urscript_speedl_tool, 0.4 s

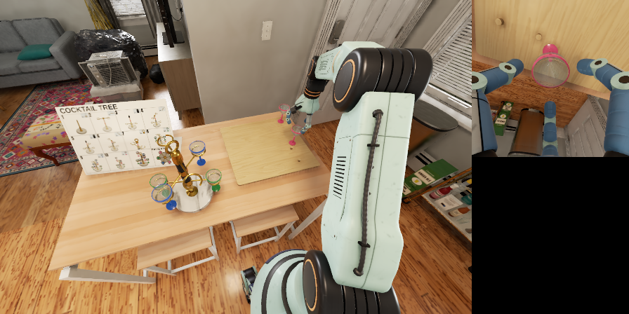R 296 518 598, 0 100 1, -10 -1 99, 75, tips 0 -46 146, 39 23 146, -40 22 146. Base. Head -16 52. Camera 1550, 0 79 62, 100 0 0

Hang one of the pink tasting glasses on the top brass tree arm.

speedl(in_tool([-0.001, 0.002, 0.064, 0.00, 0.00, 0.00]), a=5)
rq_move(119)
set_thumb([0.000, 0.000, 0.000])
set_index([0.000, 0.000, 0.000])
set_middle([0.000, 0.000, 0.000])
set_base([0.000, 0.000, 0.000])
set_head([0.00, 0.00])
